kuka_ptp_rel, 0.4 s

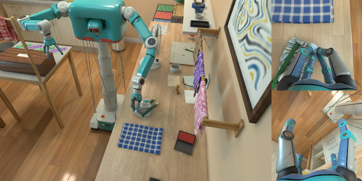R joints 57 62 -46 124 87 -102 -20, 374 -257 1207, 0 0 -100, 1 100 0, 126, tips 0 -73 123, 72 0 123, 0 72 123, -72 0 123. L joints 48 53 -75 62 -120 28 -9, 596 430 948, 55 0 -84, 59 -71 39, 0, tips 0 7 123, 10 0 125, 0 -6 127, -5 0 126. Torso joints 680. Base. Camera 1494 628 2011, -71 -15 -69, -20 98 -1

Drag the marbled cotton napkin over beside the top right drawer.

R: PTP_REL {A1 -0.02, A2 0.01, A3 0.00, A4 -0.04, A5 -0.01, A6 0.02, A7 -0.06}
L: GRIP(41.9)
L: SET_thumb({thumb_x 0.0, thumb_y 19.6, thumb_z 2.4})
L: SET_index({index_x 24.0, index_y 0.0, index_z 3.6})
L: SET_middle({middle_x 0.0, middle_y -27.0, middle_z 1.6})
L: SET_ring({ring_x -24.2, ring_y 0.0, ring_z 3.1})
